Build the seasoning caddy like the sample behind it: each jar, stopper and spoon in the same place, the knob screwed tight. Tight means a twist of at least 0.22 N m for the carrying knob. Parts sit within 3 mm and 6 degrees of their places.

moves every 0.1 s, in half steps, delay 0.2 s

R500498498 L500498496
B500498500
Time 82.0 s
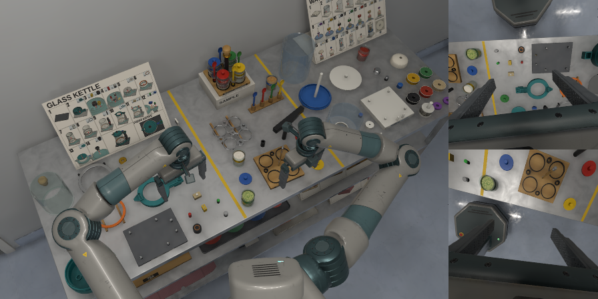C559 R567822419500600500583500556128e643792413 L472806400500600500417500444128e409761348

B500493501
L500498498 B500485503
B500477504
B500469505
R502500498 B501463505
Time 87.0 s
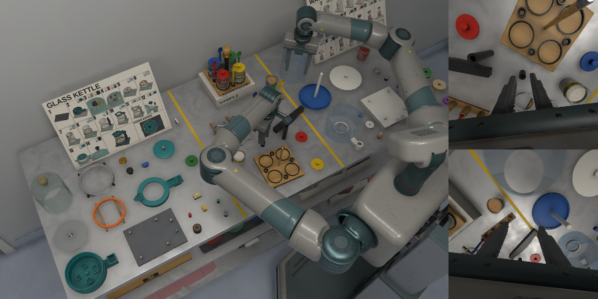C559 R575836547501600498593499464066e656781527 L544862480500600500454500411031e499786409

R415580543502544500500
R431568534502538502500
R455548521502524502500
hold
hold
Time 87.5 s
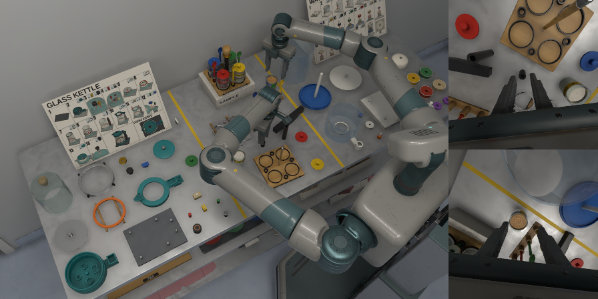C559 R558852556501600499579499439066e637787523 L544862480500600500454500411031e499786409

hold
hold
hold
hold
hold
R501496494 L501496496
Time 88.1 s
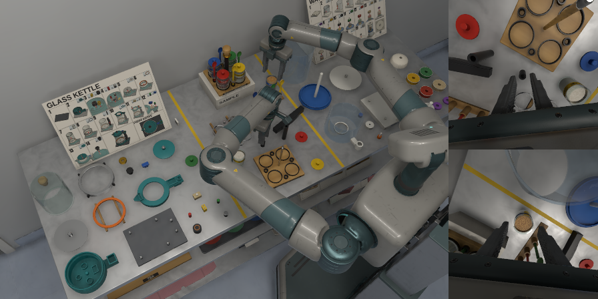C559 R557853556500600500578500438066e636788523 L544862480500600500454500411031e499786409

R501494494
hold
hold
hold
hold
L500508498
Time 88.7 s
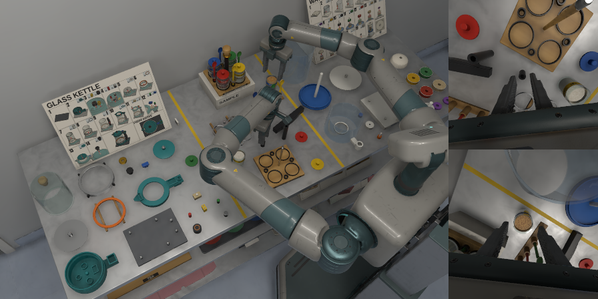C559 R557852556500600499578500438066e636788523 L544862480500600500453500411031e499786409

L500520498
L500534500
L500538500
L500532500
L502522498
L500512498
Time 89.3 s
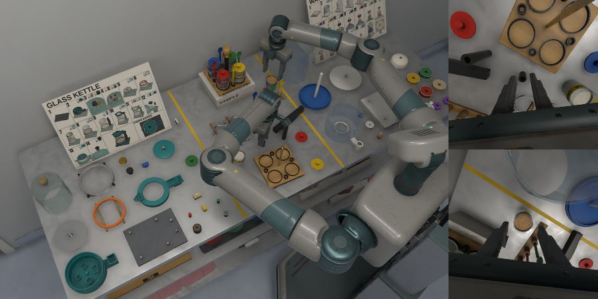C559 R557852556500600499578500438066e636788523 L544868481500600500454500411031e500790409

L500504498
hold
L500498498500500500478
hold
hold
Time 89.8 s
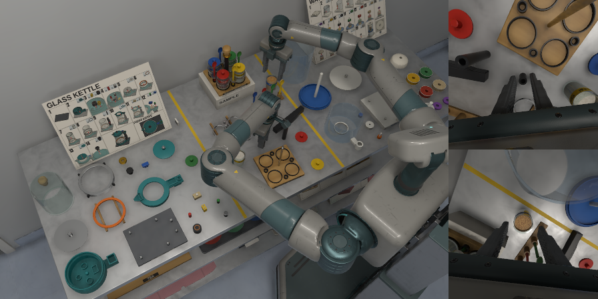C559 R557852556500600499578500438066e636788523 L544870481500600500453500411018e500791409

hold
L500494498
L500476498
L501452496500498500500
L501416494500496500500
L504388491500494500500
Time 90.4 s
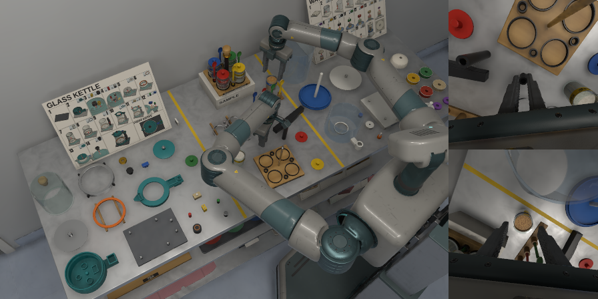C559 R557853556500600499578500438066e636788523 L544867481500600500454500411016e500789409

L505366487500494500500
L508356481500492500500
L514354472498492500500
L518358463498492500500
L530370445498492500500
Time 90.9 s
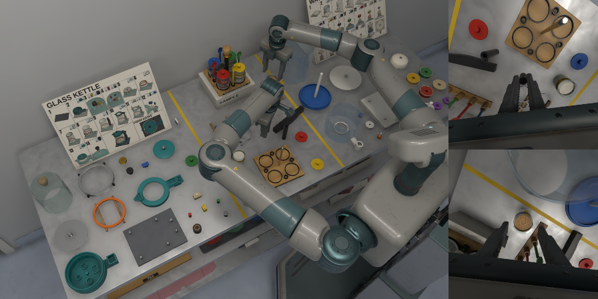C559 R557852556500600499578500438066e636788523 L545845479500600500457500410016e498774407

L541390427500492500500
L551436407500492500500
L556482395498492500500e481480467
L550518404e481500473
L539530425498496498500
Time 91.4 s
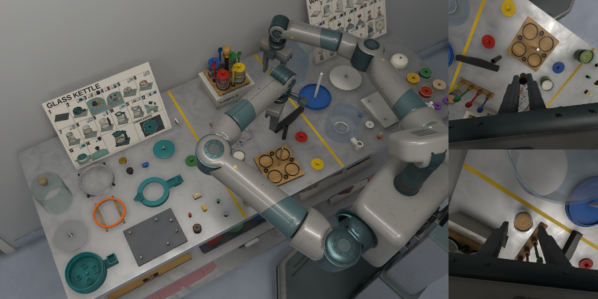C559 R557852556500600499578500438066e636788523 L554823464499600501463500407016e496762402

L524524454
L513514476498498498500
R500498498
hold
hold
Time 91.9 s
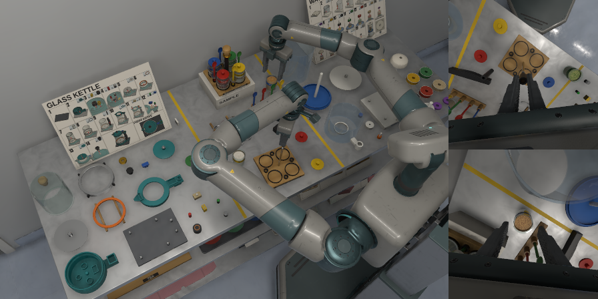C559 R557852556500600499578500438066e636788523 L559827455500600500465500406016e495763399

hold
L501500496
L500504498
L500506498
L500508498
L500510498
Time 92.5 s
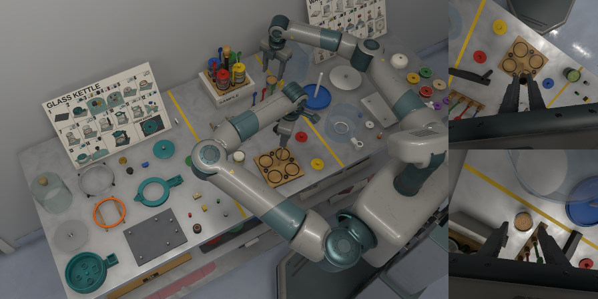C559 R557853556500600499578500438066e636788523 L559828455500600499465500406016e494763400

L500510498
L500510498
L500510498
L501510496
L501510496
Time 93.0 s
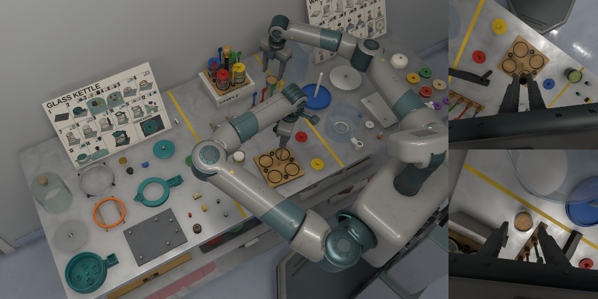C559 R557853556500600499578500438066e636788523 L559830455500600500465500406016e494765400

L501508496
hold
hold
hold
R500512498 L501514496
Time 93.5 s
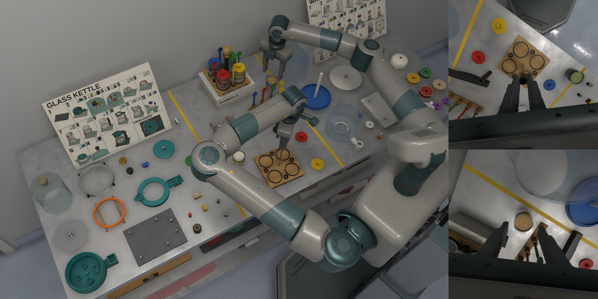C559 R557853556500600499578500438066e636788523 L559831455500600500465500406016e494766400

R500530498 L501532496
R502548498 L501558496
R500554500 L499576496
R500544500 L499588496
R500528498 L501594496
R501512496 L501596496
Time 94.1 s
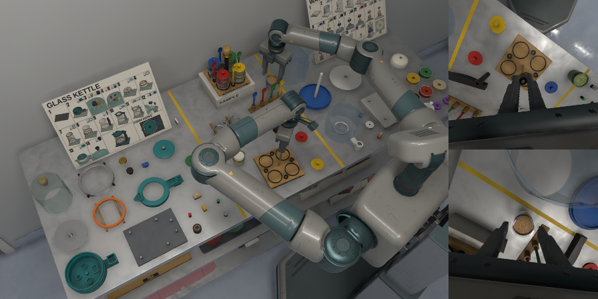C559 R557860556500600499578500438066e636792522 L559841455500600500465500406016e493774401

R501502496502502500474 L501596496
L501586496e502554502
L501572496
R502498498500500500500 L498550498
L501532496
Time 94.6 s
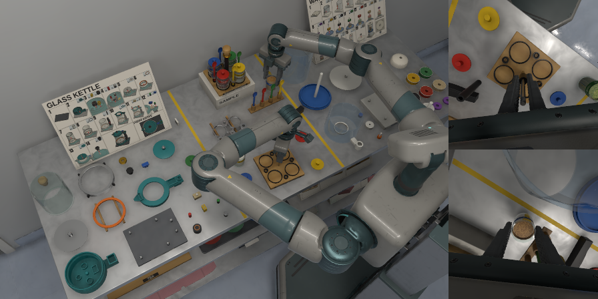C559 R557863556500600500578500437049e636793522 L559861455500600500465500406016e494785401

L501516496
R501498496 L501508496
hold
R501494496 L500500498500500500514
R501478496 L500498498500500500513
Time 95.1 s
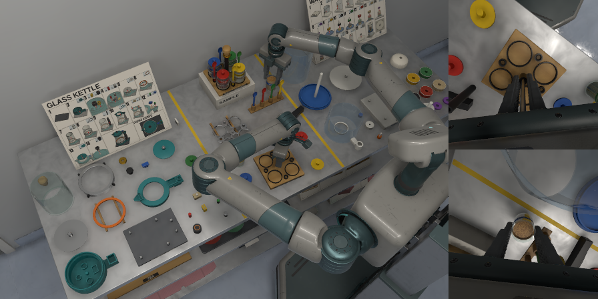C559 R557863557500600500578500437049e636793522 L559866455500600500465500406016e494788401

R501456496500504500500 L500498498
R501424496500508500500
R501398494500514500500
R504380493500516500500
R507370487500518500500
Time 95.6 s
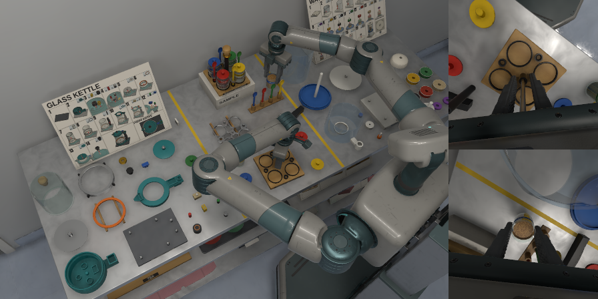C559 R557856556500600500576500435049e637788523 L559866455500600500465500406029e494788401

R513368480500520500500
R519370471500520500500 L498494498
R531380453500520500500 L492480498
R543398436500520498500 L481460502500498500500
R558430414498520498500e567454511 L459438518500496500500
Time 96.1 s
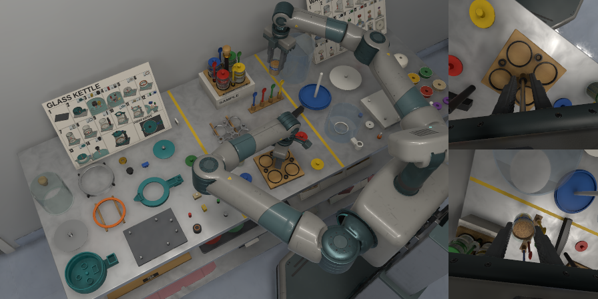C559 R559831553499600500567500426049e640776524 L559866455500600500465500406029e494788401

R567466402498522500500e581470514 L435428537500492500540
R569512400498522500500e585496514 L415432561500490500540
R564548405498520500500e573524514 L404444581500488500540
R552580421496520499500e553544512 L401464597500488502516
R540594437496518499500e539550509 L400480603502488502500
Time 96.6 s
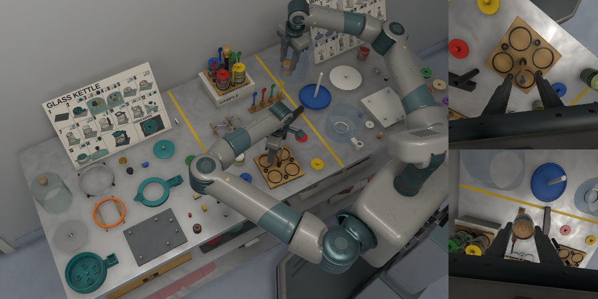C559 R572823535499600501554502416049e656771527 L546853463501600499470500405077e492780398

R528590455496516499500 L399498605502488500500
R519574467498512500500 L400514601502488500500
R513544480 L400536591502490500500
R505520489500504500500 L405552579502490502500
L417556560503492503500
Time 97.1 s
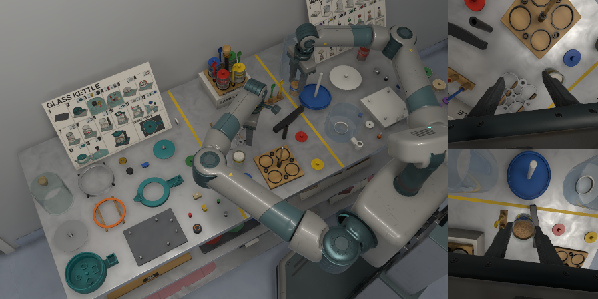C559 R578838526500600500545500411049e663779528 L528852483501600499478499403084e496781405

L434550541503492503500
L460534522
L480518508
R501496496
hold
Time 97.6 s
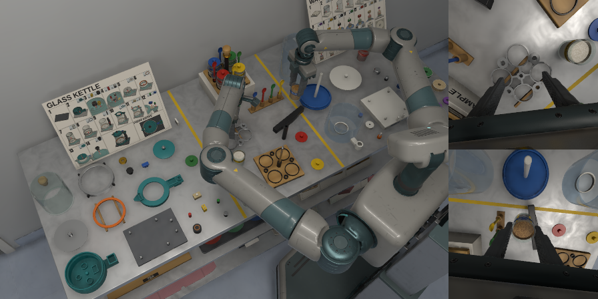C559 R578840526500600500544500410049e663780528 L513861493501600499483500401084e500787409

hold
hold
L500514498
L502528500
L503546503
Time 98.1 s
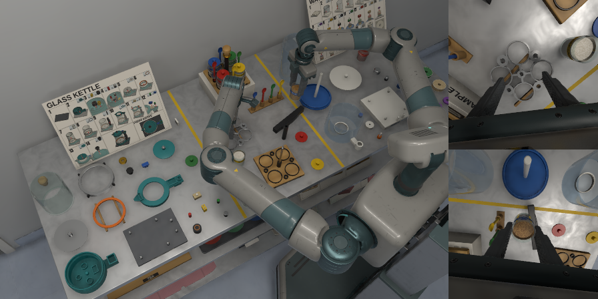C559 R578840525500600500544500410049e663780528 L513862494500600500483500401084e500787409

L503550505
L503542503
L502528500500502500500
hold
hold
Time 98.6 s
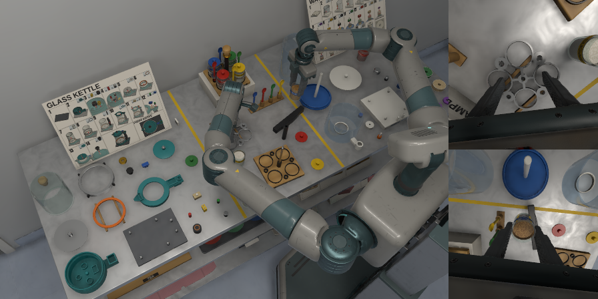C559 R578840526500600500544500410049e663780528 L513872495500600500482500402084e501792411

hold
L501498496500500500466
hold
hold
hold
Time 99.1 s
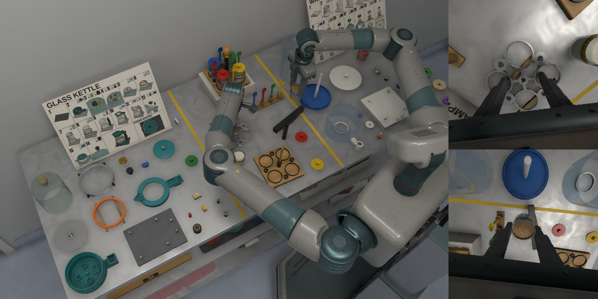C559 R578840525500600500544500410049e663780528 L513872495500600499482500402060e502793411

L500494498
L501478496
L501456496
L506424493502502500500
L513398488500506500500
L527384477500508500500
L542380468500508500500
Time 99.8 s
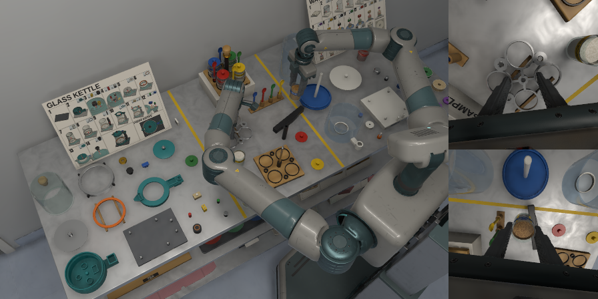C559 R578840525500600500544500410049e663780528 L514863494500600500481500402060e500787410

L559388454500508500500
L572396444498508500500
L580406434498508500500e488444479
L583412428498508500500e489442475
L585418422498508498500
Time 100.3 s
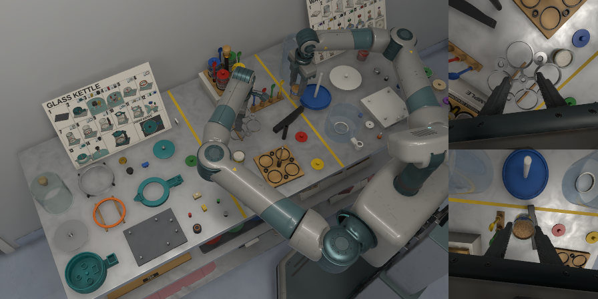C559 R578840525500600500544500410049e664780528 L526840486499600500475500403060e497774405

L586426416498508498500
L589446411498508498500
L594470408498510498500
L596498406498510498500
L591516411498508500500
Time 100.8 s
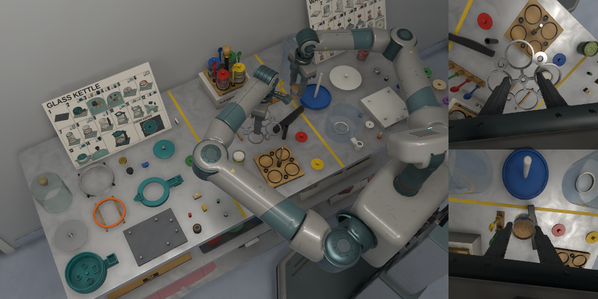C559 R578840525500600500544500410049e663780528 L541828471500600501470500404060e494765400

L576522423498506500500
L560522440
L537514461498502498500
L519508480
hold
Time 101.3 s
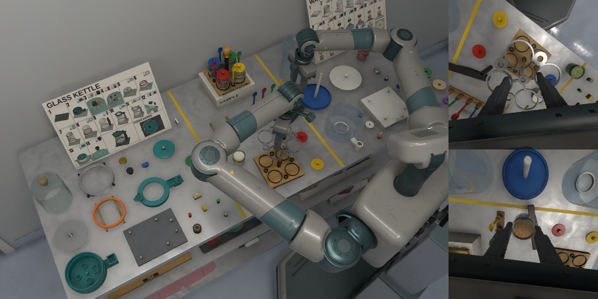C559 R578840525500600500544500410049e663780528 L557830456499600500466500406060e494766400

L501500494
hold
hold
L500500498
L502502500
L502506500
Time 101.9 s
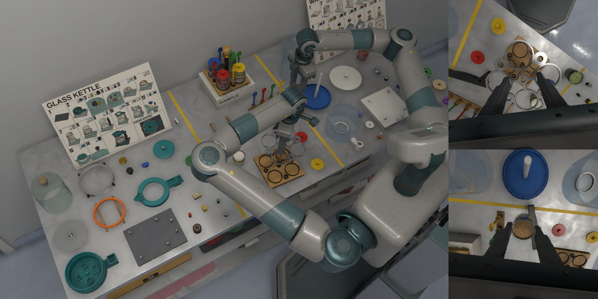C559 R578840525500600500544500410049e663780528 L559831454500600499466500406060e494766400

L502508498
L500510498
L501510496
L498510498
L501508496
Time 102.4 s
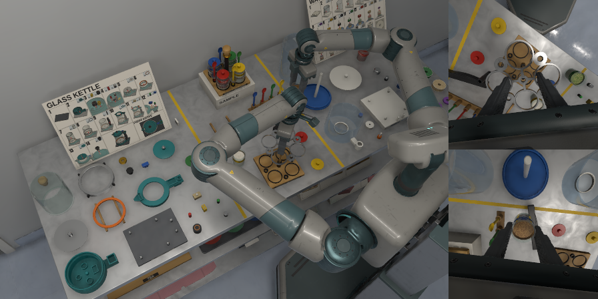C559 R578840525500600500544500410049e663780528 L559833455500600499466500406060e494767400

L498508498
L501508496
L501508496
hold
hold
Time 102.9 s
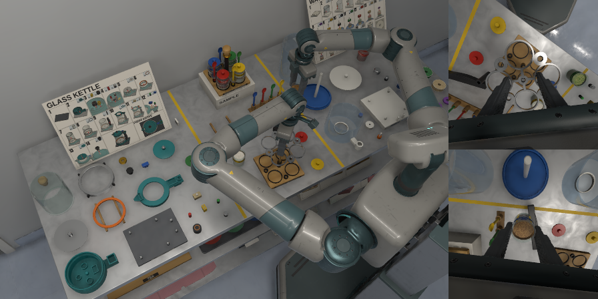C559 R578840525500600500544500410049e663780528 L559836455500600499466500406060e494769400

hold
hold
L498514498e498506500
L498532498
L498558498
L501576496
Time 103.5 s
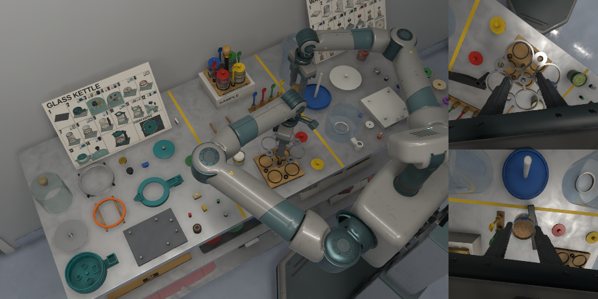C559 R578840525500600500544500410049e663780528 L559837455500600499465500406060e494770400

L500590498
L501592496
L501586496
L501572496
L500550498
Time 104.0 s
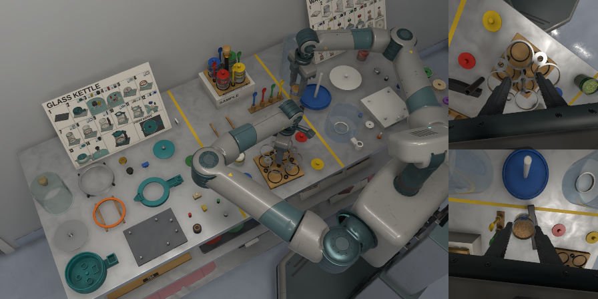C559 R578840525500600500544500410049e663780528 L559855455500600499466499406060e494781401

L500530498
L500514498
L501506496
hold
L501500496500502500516
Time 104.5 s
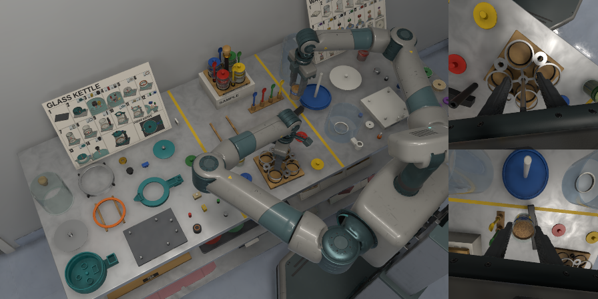C559 R578840525500600500544500410049e663780528 L559863455500600499466500406060e494786402

hold
hold
hold
R501494496
R501476496500502500500
R499454496
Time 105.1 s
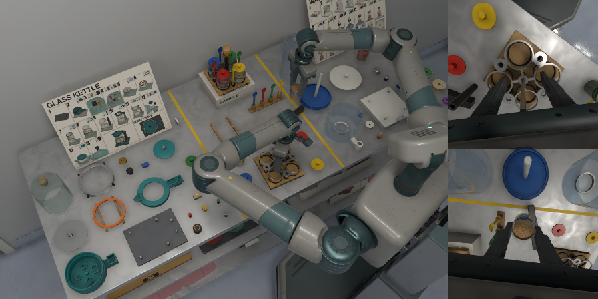C559 R578840525500600500544500410049e663780528 L559863455500600499465499406076e494786402

R497420493500504500500
R493396484500506500500 L498496498
R486382468500508500500 L497482497
R478380450e459434489 L491464494
R470390430500506498500e457414482 L467450484502498500500
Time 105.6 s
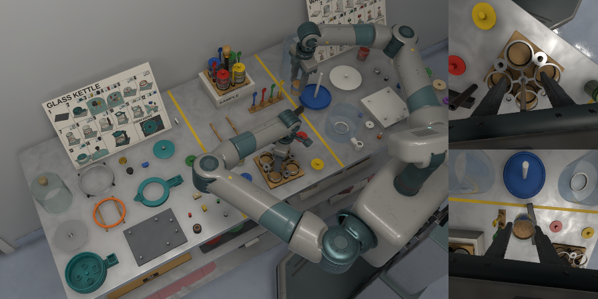C559 R578828524499600499541500409049e662773528 L559863455500600499465499406076e494786401

R462402414500508498500e447414478 L437446472
R453432398500508500500e437436478 L406454461500496500500
R445462388500508500500e427460478 L388464451500496500500
R443504385500508500500 L378476449500496500500
R444536390500508500500 L377486446500496500500e452488385
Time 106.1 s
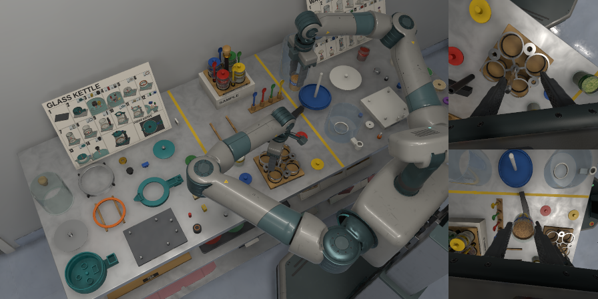C559 R571808509500600500537500407049e651758524 L548854451500600500466500406076e486780389

R449562395500508500500 L377494446500496500500
R452576401500508500500 L376498448500496502500
R455584404500508500500 L374500450500496502500
R457586407500508502500 L376500450500496502500
R459588407500508502500 L378500449500496500500
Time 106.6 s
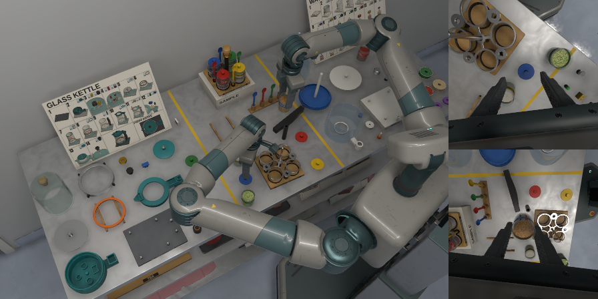C559 R559818488500600500531500405049e635761520 L523852440501600500469500405076e477779366

R461588407498506502500 L384498450500496500500
R462588410498506500500 L401496456500496502500e491498428
R464586414500506500500 L422496464
R468576423500506502500 L451496479
R475566435500506502500
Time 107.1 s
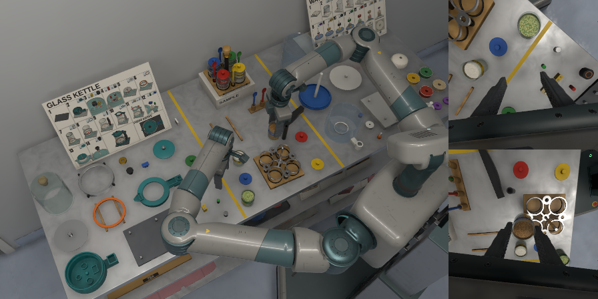C559 R550837469501600500526500404049e620770515 L499852431501600500471500404076e475780348

R485540456
hold
R500504492
hold
hold
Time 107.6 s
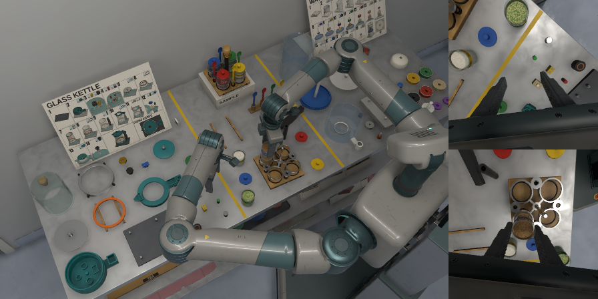C559 R546847459500600500523500403049e613776512 L494852429500600500471500404076e474779346

hold
hold
R504496501
R505496503 L506496501
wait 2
R504498501 L504498501
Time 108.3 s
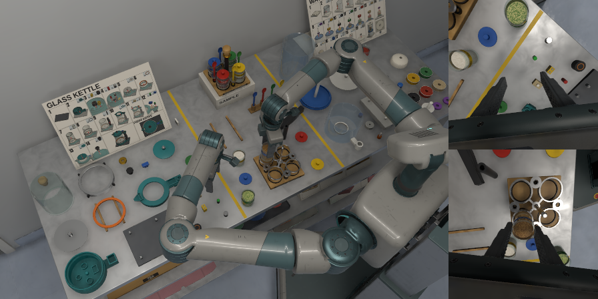C559 R546847459500600500523500403049e613776512 L495852429500600500472500404076e474779346

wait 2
R502498500
R502502502
R499506504
R502510502
R502510500
R502510498
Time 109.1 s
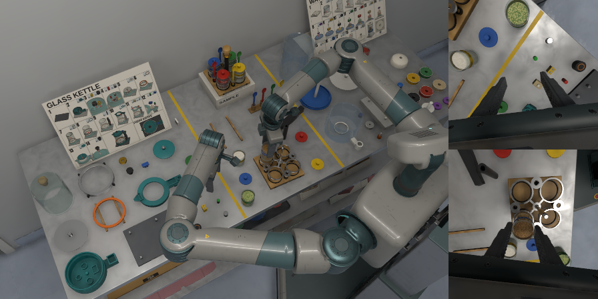C559 R546848459500600500523500403049e613777512 L495852429500600500472500404076e474779347

R502510500
R502510500
R502512500
R502512500
R504512499
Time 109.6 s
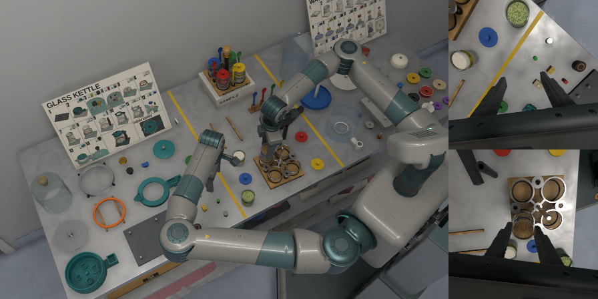C559 R546851460500600500523500403049e613778512 L495852429500600500471500404076e474779347

R504510499
R504510499
R502512500
R502512500
R502512500
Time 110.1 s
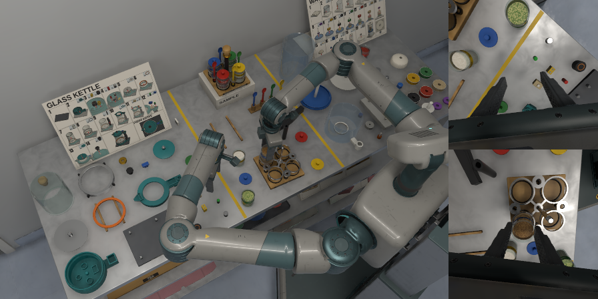C559 R546854459500600500523500403049e613780512 L495852429500600500472500404076e474779347

R502510498
R502510498
R502510498
R502512500
R502512500e500504500
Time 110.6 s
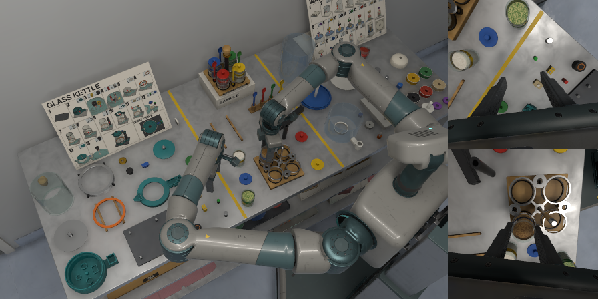C559 R546857459500600500523500403049e613782512 L495852429500600500472500404076e474779347

R502512500
R502508500
hold
hold
hold
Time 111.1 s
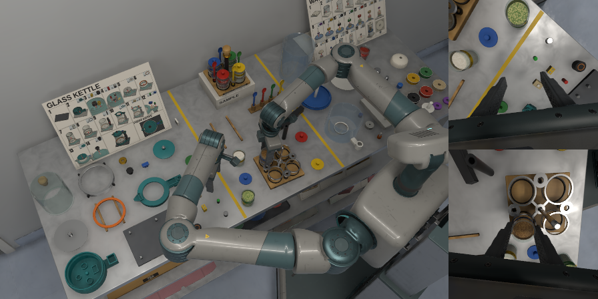C559 R546859459500600500523500403049e612782512 L495852429500600500472500404076e474779347

R502498500
hold
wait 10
R502498500500500500515
R502498500500500500513
hold
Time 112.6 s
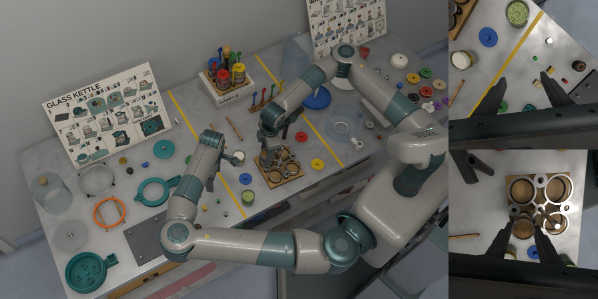C559 R546859459500600500523500403052e612782512 L495852429500600500472500404076e474779347

R504484499
R504464501 L502496500
R505432505 L507486506
R508402512 L513472513
R515382526 L527454528
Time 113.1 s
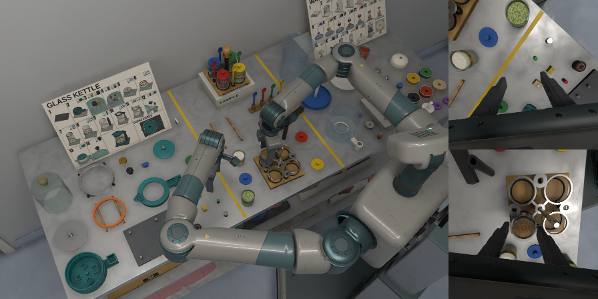C559 R546856460500600500523500403062e613780512 L495852429500600500472500404076e474779347

R525376544500498500504 L539442545500500500490
R538390568500490500500 L553452565
R551410587500482500500 L566472582
R566434602500476500500 L574498592
R575452608500474500500 L576518594e527504612
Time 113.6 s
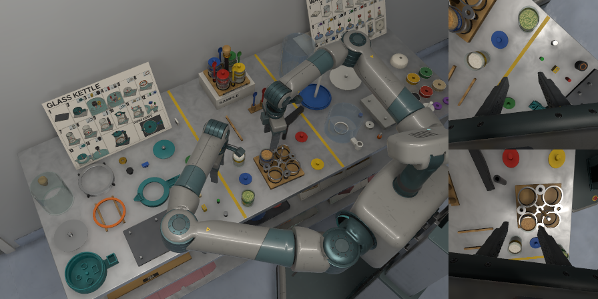C559 R550834468500600500526500403066e623767516 L501843437500600500472500404066e476775358

R584466611500474498500 L573532590
R589474609500474498500 L566540580
R593480606500474498500e620506532 L553540565
R598486605500474500500e619508526 L541536548
R598488603500474500500e620508520 L525524528
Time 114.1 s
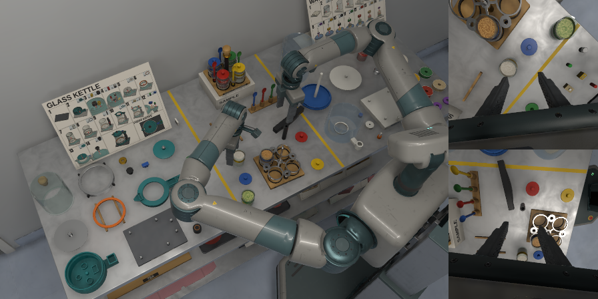C559 R567825492500600499545500411066e646766524 L516849457500600499472499404066e482777379

R601490602502474500500
R601492600502474498500
R601496600502474498500
R601498598500474498500 L500498498
R601502600500474500500
